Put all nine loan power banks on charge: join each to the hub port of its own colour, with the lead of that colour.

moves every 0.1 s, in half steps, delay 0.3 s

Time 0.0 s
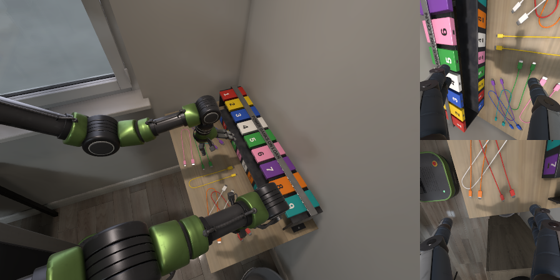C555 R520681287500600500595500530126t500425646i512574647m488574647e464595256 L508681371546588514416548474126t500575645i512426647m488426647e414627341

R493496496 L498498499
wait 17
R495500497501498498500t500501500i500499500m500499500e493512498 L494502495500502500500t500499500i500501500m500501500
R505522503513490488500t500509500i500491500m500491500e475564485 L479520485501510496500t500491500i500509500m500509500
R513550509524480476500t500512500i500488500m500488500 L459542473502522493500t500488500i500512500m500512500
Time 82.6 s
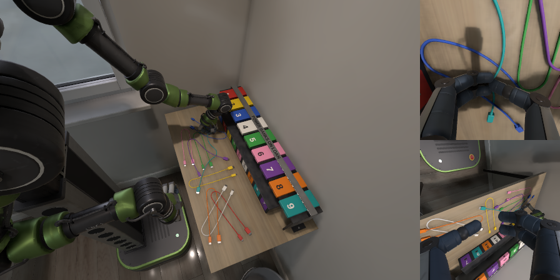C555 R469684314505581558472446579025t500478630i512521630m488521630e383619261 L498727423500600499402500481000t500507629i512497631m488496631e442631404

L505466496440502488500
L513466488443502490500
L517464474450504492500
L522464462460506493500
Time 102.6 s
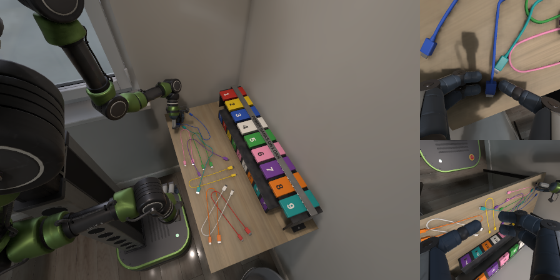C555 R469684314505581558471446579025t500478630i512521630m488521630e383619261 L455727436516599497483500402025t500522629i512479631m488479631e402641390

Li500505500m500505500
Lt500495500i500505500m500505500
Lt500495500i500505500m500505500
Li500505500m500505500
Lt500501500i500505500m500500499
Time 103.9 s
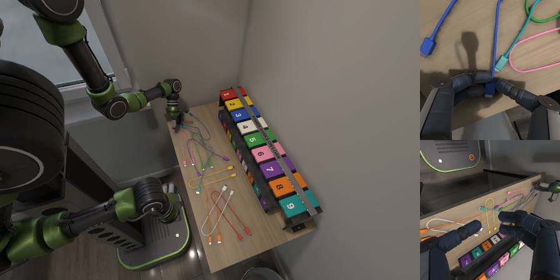C555 R469684314505581558471446579025t500478630i512521630m488521630e383619261 L455727436516599497483500401010t500517630i512494632m488485630e402641390

Lt500494497i500503496
Li500504497m500503499
hold
Lt500497499i500503498m500502499
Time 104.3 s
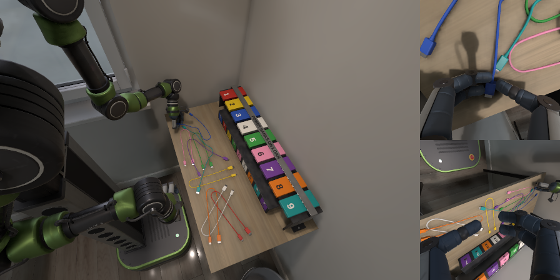C555 R469684314505581558471446579025t500478630i512521630m488521630e383619261 L455727436516599497483500401009t500516629i512495631m488486630e402641390

hold
hold
L500494500
L500486500
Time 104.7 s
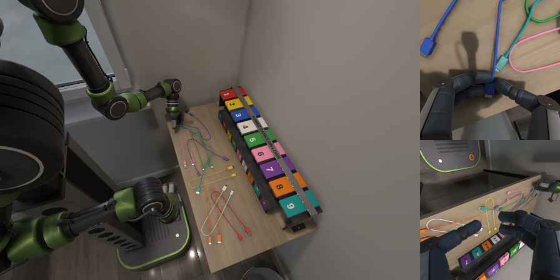C555 R469684314505581558471446579025t500478630i512521630m488521630e383619261 L455727436516599497483500401009t500516629i512494631m488486630e402641390

L500480500
L499478498
L499476498
L499472498502502499500
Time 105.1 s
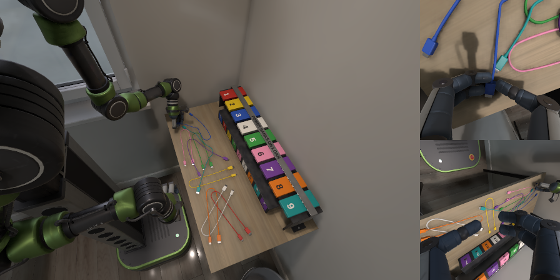C555 R469684314505581558471446579025t500478630i512521630m488521630e383619261 L455726436516599497483500401009t500516629i512494631m488486630e402641390

L503460497510508497500
L507444494521514494500
L515426494531524493500
L527412498539532491500
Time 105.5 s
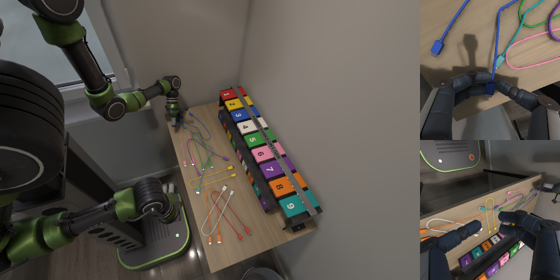C555 R469684314505581558471446579025t500478630i512521630m488521630e383619261 L455721436516599499481502402009t500516629i512494631m488486630e400641388

L539400505542538488500
L548392509544540485500
L542390500544542487500
L527394486547546490500t500496498i500504498
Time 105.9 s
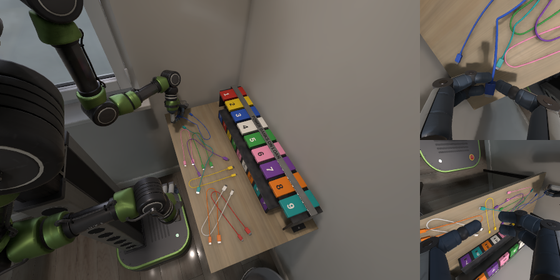C555 R469684314505581558471446579025t500478630i512521630m488521630e383619261 L460706436523596517465524409009t500516629i512494631m488486630e393641381

L501408468548548500500
L484420461550548508500t500497498
L486432467554546513500t500496498
L498438478555546515500
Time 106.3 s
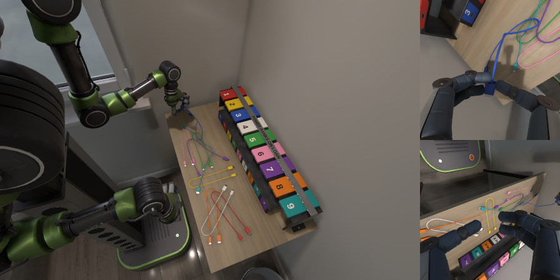C555 R469684314505581558471446579025t500478630i512521630m488521630e383619261 L465687435535587534445549432009t500516629i512494631m488486630e385639378

L509442487556544515500t500497499
L514444492557544517500
L517448493557542517500
L519446492559540516500
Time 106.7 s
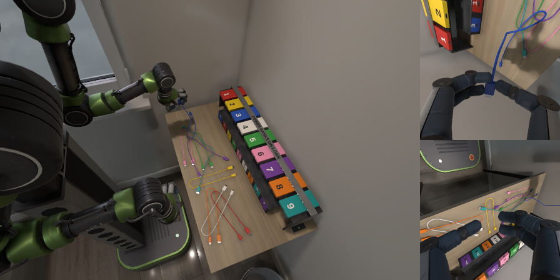C555 R469684314505581558471446579025t500478630i512521630m488521630e383619261 L464675431540576551426560469009t500516629i512494631m488486630e374637381

L516446491561538515500
L516444491563536517500
L519442492563532517500
L521438494565530514500
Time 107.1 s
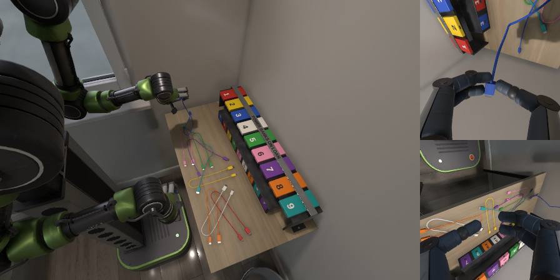C555 R469684314505581558471446579025t500478630i512521630m488521630e383619261 L467666430548560564417555510009t500516629i512495631m488486630e370636388

L525428493567528514500
L529418492566524512500
L536400489554518507500
L538394489540512503500
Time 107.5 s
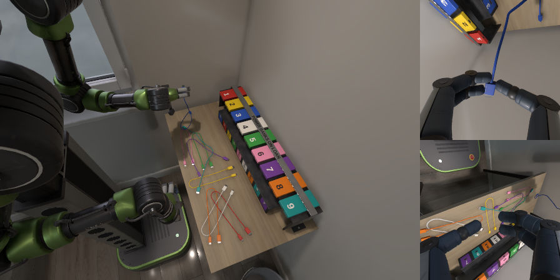C555 R469684314505581558471446579025t500478630i512521630m488521630e383619261 L471654428557537573418536545009t500516629i512495631m488486630e370636396

L529420492523506500500t500496498
Lm500503499
L504488499504500499500t500497498m500502499
hold
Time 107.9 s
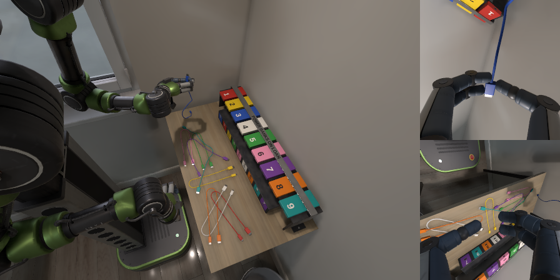C555 R469684314505581558471446579025t500478630i512521630m488521630e383619261 L477637427563519576422519560009t500516629i512495631m488486630e374637397

Lt500498499i500503499m500501500
hold
hold
hold
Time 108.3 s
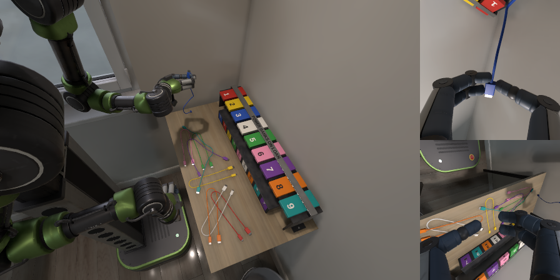C555 R469684314505581558471446579025t500478630i512521630m488521630e383619261 L478635427563518576422518560009t500516629i512495631m488486630e375637397

hold
L512468499496502495500
L526438495493502492500
L534416494490504488500
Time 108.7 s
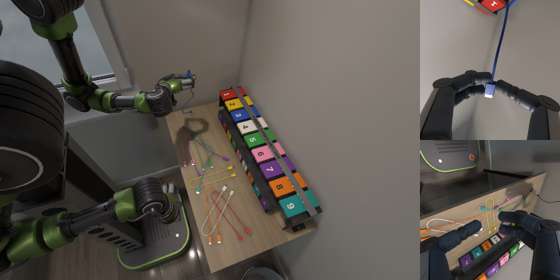C555 R469684314505581558471446579025t500478630i512521630m488521630e383619261 L478635427563518576422518560009t500516629i512494632m488486631e375637397

L538418493491504490500
L541424492491504492500
L544440493493504498500
L536496494497506520500
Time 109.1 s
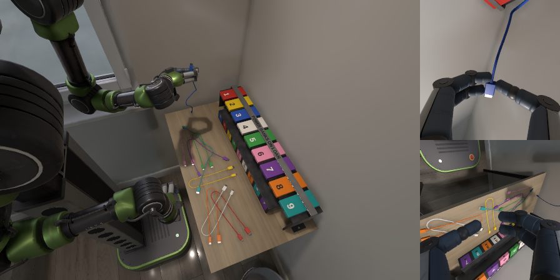C555 R469684314505581558471446579025t500478630i512521630m488521630e383619261 L483623426565518574425526560009t500516629i512494632m488486631e382639395

L521560494504508543500
L503608497507510560500
L490626501505510567500
L479630506492510565500
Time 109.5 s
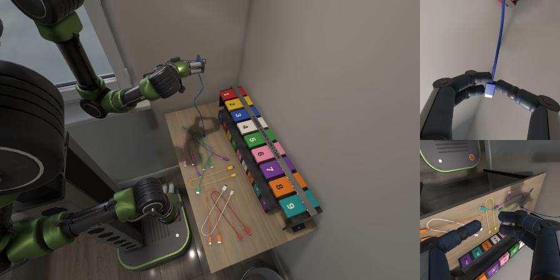C555 R469684314505581558471446579025t500478630i512521630m488521630e383619261 L489621424565526571424520562009t500516629i512494632m488486631e391641392

L476628509476508561500
L473622514459506552500
L473618516447502545500t500497499i500503498m500502499
L478614519438498537500t500496499
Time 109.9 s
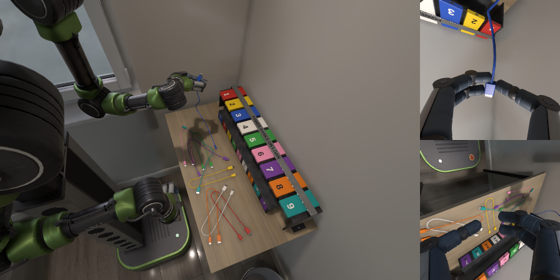C555 R469684314505581558471446579025t500478630i512521630m488521630e383619261 L487644425555551566426492567009t500516629i512494632m488486631e388640392

L483614522435496534500t500496498i500504497
L495616524432494532500m500503499
L504618528435494534500t500496498
L521622529442496536500
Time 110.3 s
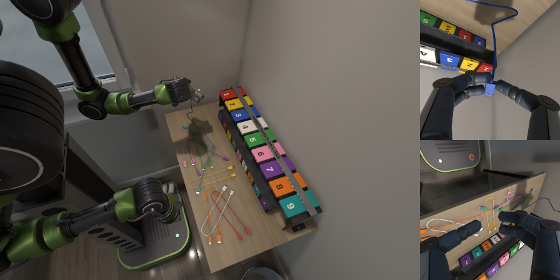C555 R469684314505581558471446579025t500478630i512521630m488521630e383619261 L482666428538582542428498569009t500516629i512495631m488486631e390641389

L532624530452502541500
L540624528468514541500
L543622527481528535500
L545620524493542519500
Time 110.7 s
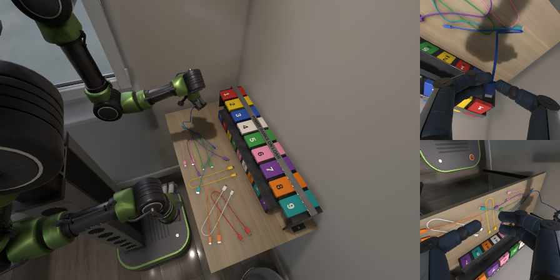C555 R469684314505581558471446579025t500478630i512521630m488521630e383619261 L485688432517598509426506567008t500516629i512495631m488486631e406641391

L546614522498552501500
L550598521500548487500
L554578520499540482500
L553556518499528482500
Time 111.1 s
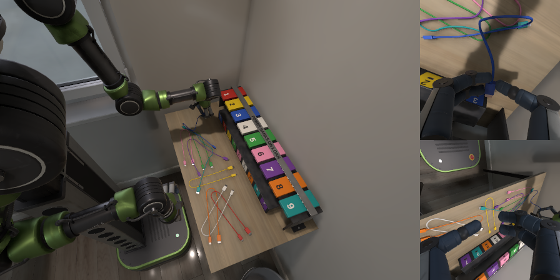C555 R469684314505581558472446579025t500478630i512521630m488521630e383619261 L493710437502600499442502581008t500516629i512495631m488486631e421639396

L544538516498520486500
L528520510499512490500
L514508504
Lt500497499i500503499m500502499
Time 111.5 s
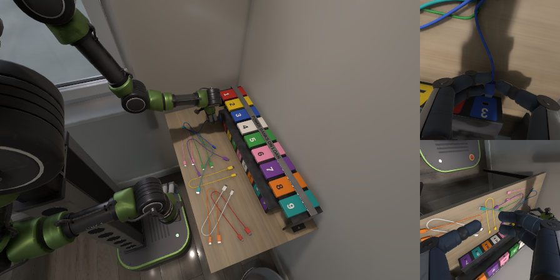C555 R469684314505581558471446579025t500478630i512521630m488521630e383619261 L502722440511599496459508591008t500516629i512495631m488486631e426638398

Lt500498499m500501499
hold
hold
hold
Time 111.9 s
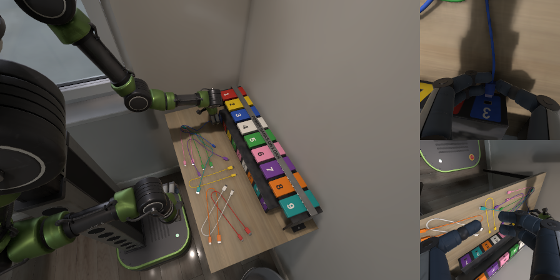C555 R469684314505581558471446579025t500478630i512521630m488521630e383619261 L504723440513599496462509592009t500516629i512494631m488486631e427638399

hold
hold
hold
hold
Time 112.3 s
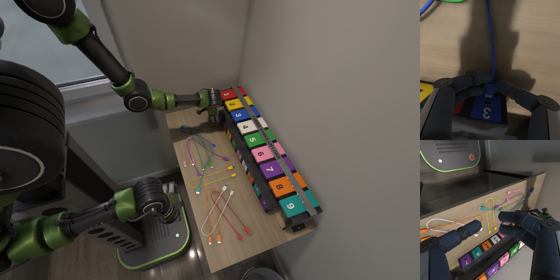C555 R469684314505581558471446579025t500478630i512521630m488521630e383619261 L504723440513599496462509592009t500516629i512495631m488486630e426638399

hold
hold
hold
hold
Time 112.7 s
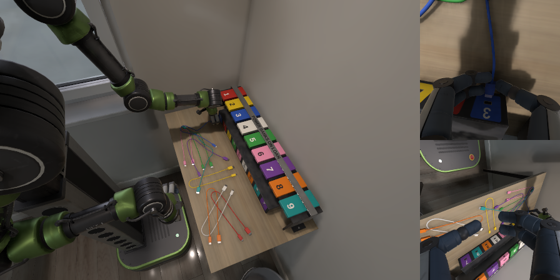C555 R469684314505581558471446579025t500478630i512521630m488521630e383619261 L504723440513599496462509592009t500516629i512495631m488486630e427638399

hold
hold
hold
hold
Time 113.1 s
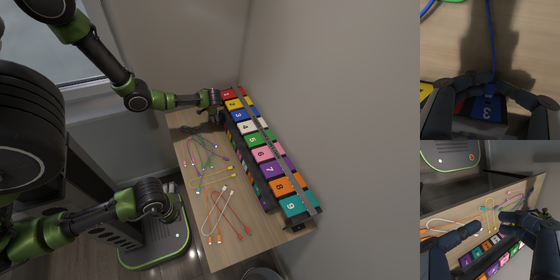C555 R469684314505581558471446579025t500478630i512521630m488521630e383619261 L504723440513599496462509592009t500516629i512495631m488486630e427638399

hold
hold
hold
hold
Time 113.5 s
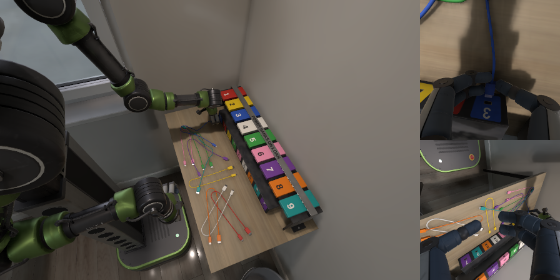C555 R469684314505581558471446579025t500478630i512521630m488521630e383619261 L504723440513599496462509592009t500516629i512495631m488486630e426638399

hold
hold
L502496501501498502500
L507494504499498504500
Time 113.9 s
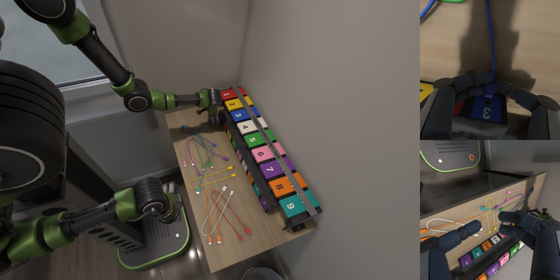C555 R469684314505581558471446579025t500478630i512521630m488521630e383619261 L504723440513599496462509592009t500516629i512495631m488486630e426638399

L512496505
L512498505
L510498505
L507498504
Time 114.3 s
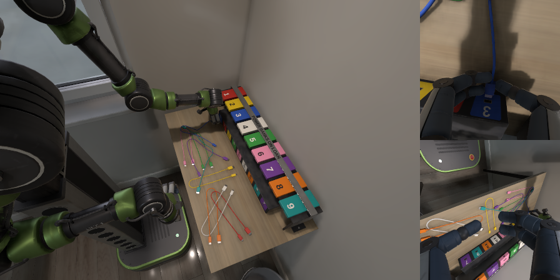C555 R469684314505581558471446579025t500478630i512521630m488521630e383619261 L505722441512599496461509592009t500516629i512495631m488486630e429637400

L507500502
L507502502
hold
L504500501
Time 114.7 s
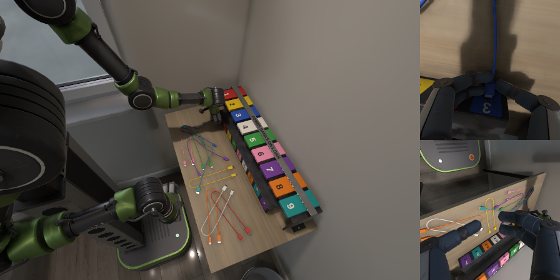C555 R469684314505581558471446579025t500478630i512521630m488521630e383619261 L507722442511599495461509592009t500516629i512495631m488486630e431636400

L504498501
L505498503
L505498503503500497500
L507498504502500493500t500497498i500503498m500502499
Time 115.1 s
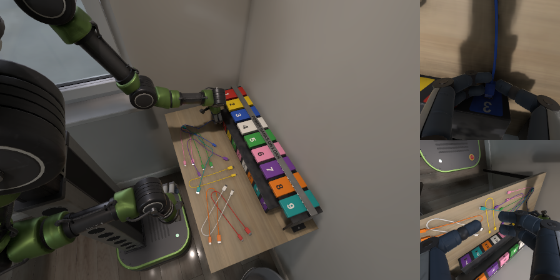C555 R469684314505581558471446579025t500478630i512521630m488521630e383619261 L508723442511599495461509592009t500516629i512495631m488486630e432635401

L509498502503500491500t500496498
L509496503503502491500m500503499
L511496503503504491500i500504498
L514496504503506491500t500495498
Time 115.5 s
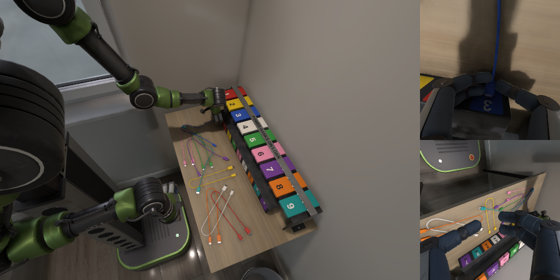C555 R469684314505581558471446579025t500478630i512521630m488521630e383619261 L509723442514599497461509592009t500516629i512495631m488485630e432636401

L516496504502510493500
L518496505501512496500
L518496505501512498500
L518496505
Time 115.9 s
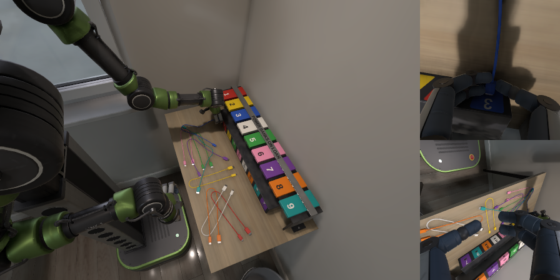C555 R469684314505581558471446579025t500478630i512521630m488521630e383619261 L509723443518598498464509593008t500516629i512495630m488486630e430636400

hold
hold
L515496502499502498500
hold
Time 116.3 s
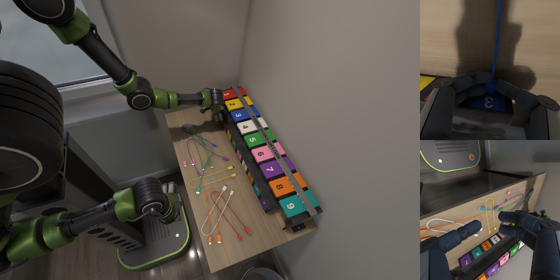C555 R469684314505581558471446579025t500478630i512521630m488521630e383619261 L510723443518598497469508595008t500516629i512495631m488486630e430636400

hold
L509496502
L502494499t500496498i500504498
L499496498t500498499i500500499m500500499
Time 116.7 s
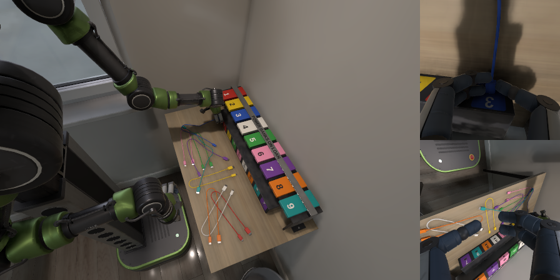C555 R469684314505581558471446579025t500478630i512521630m488521630e383619261 L510723443519598497469509595008t500516629i512495631m488487630e430636400

L497496497t500500499i500494500m500499500
Lt500504500i500487500m500495500
Lt500504500i500486500m500494501
Lt500504500i500488499
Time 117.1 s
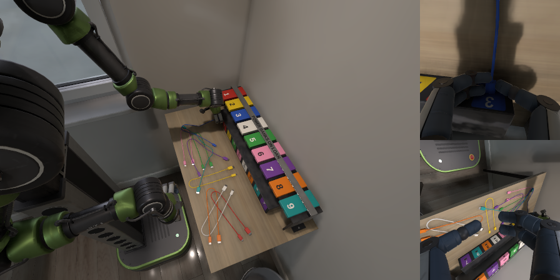C555 R469684314505581558472446579025t500478630i512521630m488521630e383619261 L510723443519598497470509595009t500516629i512494631m488486630e429637400

Li500495500m500498500
Lt500501500i500499500
L498498501501500502500
L498486499502498506500t500499500
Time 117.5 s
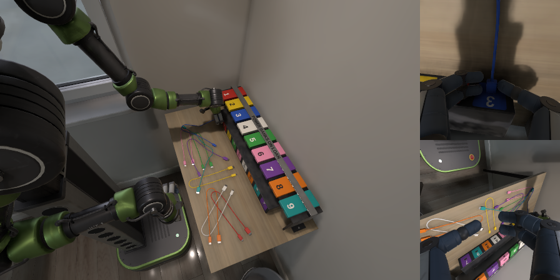C555 R469684314505581558472446579025t500478630i512521630m488521630e383619261 L510722443519598497470509595023t500521629i512480630m488481631e429637400

L497472497505496511500t500501500i500499500m500498500
L494458495507494517500
L494454495508494521500
L495466497
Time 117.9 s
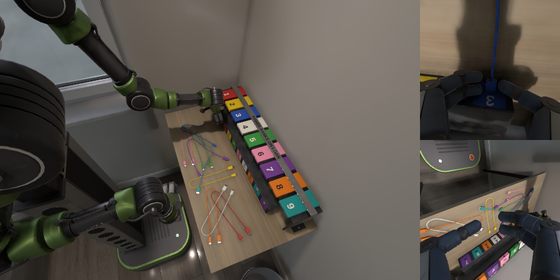C555 R469684314505581558471446579025t500478630i512521630m488521630e383619261 L510721442516599498469507595023t500521629i512481630m488481630e429637399

L497482497502498508500
hold
hold
L498498501
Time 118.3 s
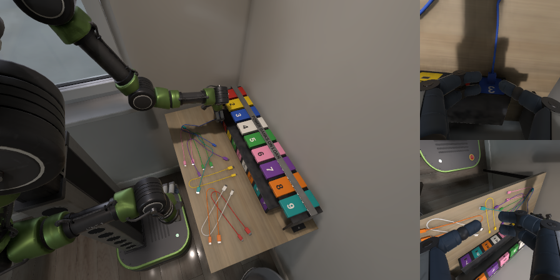C555 R469684314505581558471446579025t500478630i512521630m488521630e383619261 L509715442507600502466501594025t500522629i512479631m488479631e432636399

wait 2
L491478476498514501500t500508500i500491500m500492500
L483462449494532502500t500517508i500483508m500483508
L472456419490546501500t500522516i500482514m500482514
L466464399486554502500
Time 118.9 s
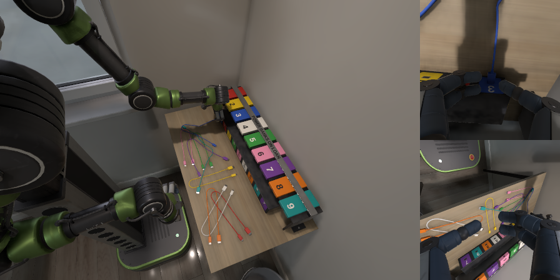C555 R469684314505581558471446579025t500478630i512521630m488521630e383619261 L509714442507600502466501594026t500522629i512479631m488479631e431636399

L463476388485558505500
L464488384485558506500i500495504m500495504
L464496384485558506500
L464502384487558506500
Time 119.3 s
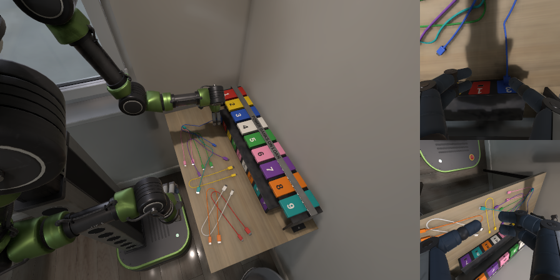C555 R469684314505581558471446579025t500478630i512521630m488521630e383619261 L505707427505600494493506600067t500544644i512460644m488460644e418640393

L465512387488556508500
L468522397488552508500
L475536424492540507500
L484550453493526504500
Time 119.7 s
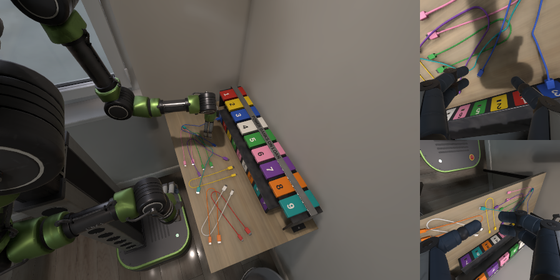C555 R469684314505581558471446579025t500478630i512521630m488521630e383619261 L498707407497599486528514595072t500545645i512456646m488456646e408641390

L493558477
L498560492498504501500
L500548500
L501534504
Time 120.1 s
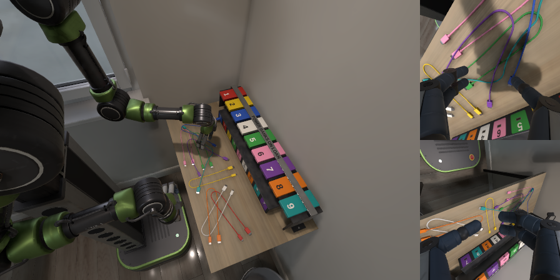C555 R469684314505581558471446579025t500478630i512521630m488521630e383619261 L494714394490598483548520585072t500545645i512456646m488456646e406641390

L506518513
L513508523
L519504530t500502500
L520500532t500499495i500504494m500504494
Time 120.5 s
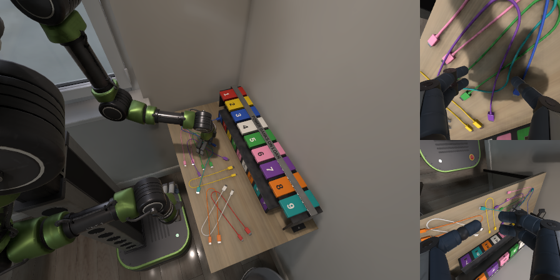C555 R469684314505581558471446579025t500478630i512521630m488521630e383619261 L494722394489598483549520585072t500545645i512456646m488456646e408641390

L516482525t500491484i500512484m500512484
L508466514t500489485i500512485m500512485
L507466508502498499500t500489489i500511490m500511490
L509480510505498496500t500489496i500510496m500510496
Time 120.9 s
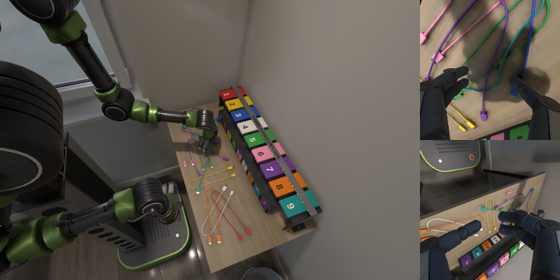C555 R469684314505581558471446579025t500478630i512521630m488521630e383619261 L497722398490598483549520585066t500542643i512459644m488459644e412641390

L512492513509496495500t500490499i500510499m500510499
L515496514509496495500t500494499i500506499m500506499
L515498514509496495500i500502500m500502500
L515498514509496495500t500497498i500502499m500502499
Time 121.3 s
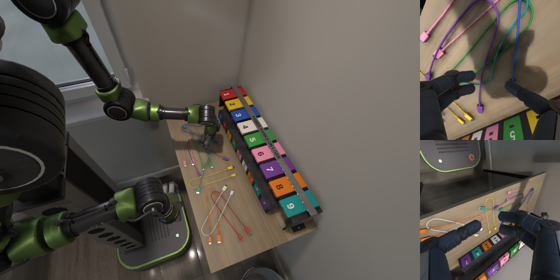C555 R469684314505581558471446579025t500478630i512521630m488521630e383619261 L499717400491598484548518586038t500528630i512473631m488473631e412641390

L515500514509496495500t500498500i500502500m500502500
L515498514509496495500t500498500
L515498514509496495500t500497499i500503499m500503499
L514498513509496495500t500499500i500501500m500501500
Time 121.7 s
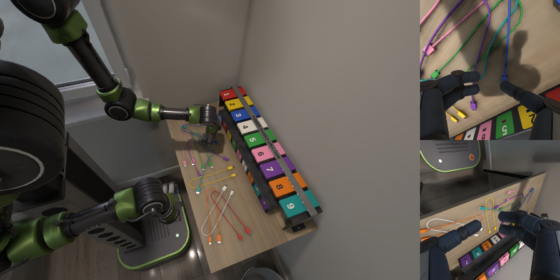C555 R469684314505581558471446579025t500478630i512521630m488521630e383619261 L502717403494599490546512588028t500523629i512478630m488478630e413641390

L512500513509496495500t500500501
L513500515509496495500
L513498515509496495500t500501501
L515498514507496496500
